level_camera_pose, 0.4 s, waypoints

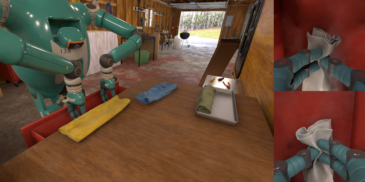R -254 405 564, -1 100 1, -87 -1 50, 0, tips 0 -8 144, 12 4 146, -12 4 145. L -149 406 740, 0 100 0, 87 0 -49, 0, tips 0 10 145, 12 -3 146, -12 -5 147. Base. Camera 1138, 1 41 91, 100 -3 0
R436601391499600501413499550000t500500500i500500500m500500500 L463602435500600500587500451000t500500500i500500500m500500500 B500500500

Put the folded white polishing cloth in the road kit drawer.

R435602392499600501413499550000t500523486i500479488m500482490 L462603436t500471482i500520488m500523487
